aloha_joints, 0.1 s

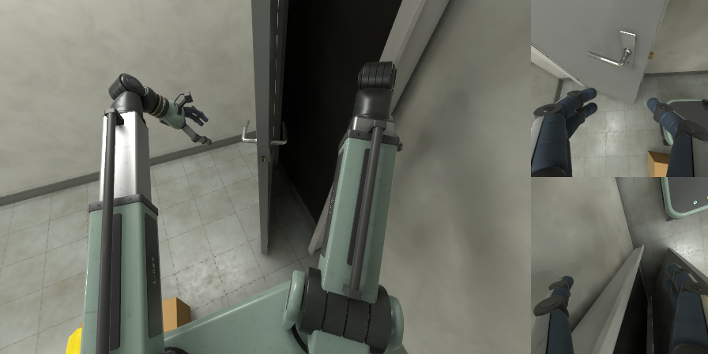R joints 36 117 14 -17 -109 -117, 349 -468 1148, -7 -29 -95, 25 92 -30, 126, tips 0 -75 146, 12 74 147, -12 74 147. L joints -7 101 185 38 -90 6, 657 -58 1119, 7 -64 -77, -99 5 -13, 70, tips 0 48 146, 12 -39 147, -12 -39 147. Torso joints 678. Camera 30 -28 1641, 57 -22 -79, -36 -93 0
[-0.122, 1.769, 0.185, 0.671, -1.575, 0.100, 0.56, 0.000, 0.048, 0.146, 0.012, -0.039, 0.147, -0.012, -0.039, 0.147, 0.623, 2.035, 0.014, -0.296, -1.897, -2.050, 1.00, 0.000, -0.075, 0.146, 0.012, 0.074, 0.147, -0.012, 0.074, 0.147, 0.678]

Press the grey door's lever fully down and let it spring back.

[-0.178, 1.731, 0.204, 0.619, -1.480, -0.137, 0.46, 0.000, 0.039, 0.146, 0.012, -0.035, 0.147, -0.012, -0.035, 0.147, 0.635, 2.043, 0.011, -0.357, -1.879, -2.030, 1.00, 0.000, -0.075, 0.146, 0.012, 0.074, 0.147, -0.012, 0.074, 0.147, 0.678]
